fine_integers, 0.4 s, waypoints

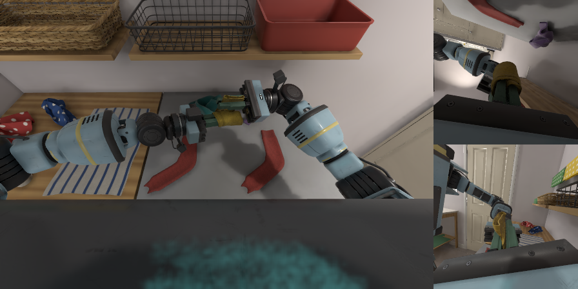R 470 -15 266, -26 95 17, 92 19 34, 4. L 477 -21 198, 34 -93 -17, 94 34 0, 3. Base. Head 0 56. Camera 126 0 576, 56 0 -83, 0 -100 0
46957,-1489,26622,-7003,-13744,-13527,420,47739,-2078,19817,10501,14975,-8802,337,0,0,0,-22,9749

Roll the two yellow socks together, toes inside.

46264,-1692,26217,-6178,-14458,-14613,0,47774,-2040,19755,10477,15007,-8819,2,0,4,1,-33,9722
